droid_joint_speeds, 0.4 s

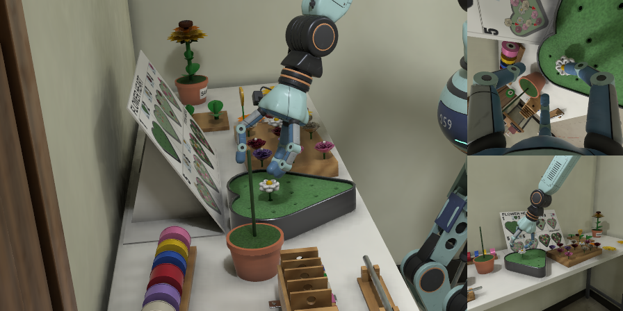R joints -16 35 100 5 5 -154, 598 190 905, 50 18 -85, -85 31 -43, 71, tips 0 -44 147, 38 22 146, -38 21 147. Torso joints 278. Base. Camera 1031 1393 1442, -28 -89 -37, -94 33 -8

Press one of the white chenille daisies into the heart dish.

[-0.02, -0.01, 0.30, -0.46, -0.76, 0.46, 0.50, 0.000, 0.000, 0.000, 0.000, 0.000, 0.000, 0.000, 0.000, 0.000, 0.000, 0.000, 0.000, 0.000]
